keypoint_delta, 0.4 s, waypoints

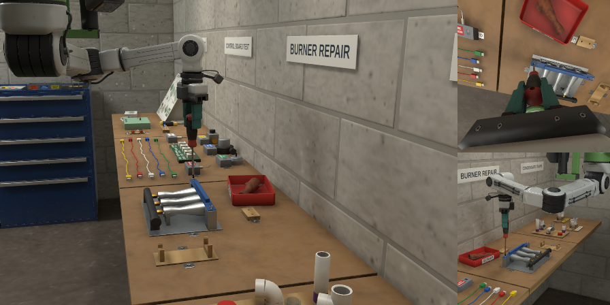R -108 245 1384, 0 100 0, 64 0 -77, 31. Base. Camera 481, 0 23 97, 100 -1 0

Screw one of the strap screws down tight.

R500497499517501476484501529
